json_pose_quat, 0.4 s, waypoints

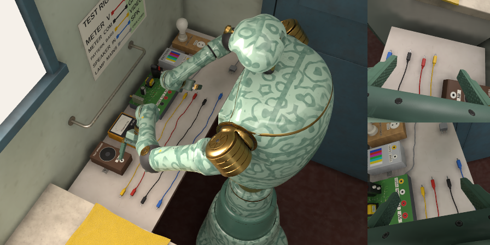R 427 -275 176, 0 -64 -77, -100 1 0, 110. L 433 179 175, 1 64 -77, 100 0 1, 110. Base. Camera -170 820 1684, 28 -49 -82, -89 -46 -3
{"right": {"position": [0.427, -0.275, 0.176], "rotation": [0.242, 0.660, -0.669, 0.242], "gripper": 0.110}, "left": {"position": [0.433, 0.179, 0.175], "rotation": [0.240, -0.665, -0.663, -0.244], "gripper": 0.110}, "base": [0.000, 0.000, 0.000]}

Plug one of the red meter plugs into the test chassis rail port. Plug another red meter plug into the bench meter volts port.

{"right": {"position": [0.427, -0.276, 0.095], "rotation": [0.243, 0.660, -0.669, 0.242]}, "left": {"position": [0.433, 0.180, 0.094]}}
